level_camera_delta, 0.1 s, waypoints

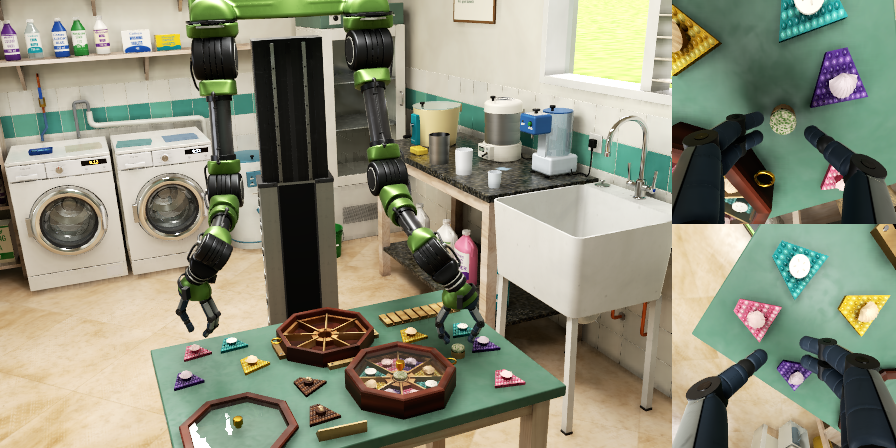R -393 825 1587, 0 100 0, 92 0 -39, 35, tips 0 -27 145, 12 25 147, -12 25 147. L 285 870 1572, 0 100 0, 99 0 -17, 44, tips 0 31 145, 12 -30 147, -12 -30 147. Base. Camera 1747, -1 33 94, 100 4 0

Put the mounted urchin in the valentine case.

R500500500499500500500t500500499i500500500m500500500 L500514498500500500501t500500500i500500500m500500500 B500500500
